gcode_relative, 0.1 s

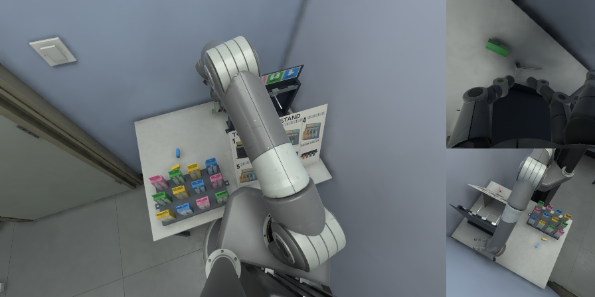R 628 303 71, 14 -27 -95, 86 -45 25, 24, tips 0 -25 175, 30 124 157, 0 22 178, -30 122 159. Base. Head 14 64. Camera -1 171 881, 42 10 -90, 24 -97 0

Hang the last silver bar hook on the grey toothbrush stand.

G91 G1 X0.3 Y0.3 Z-8.3 A0.0 B0.0 C0.2 S23.9
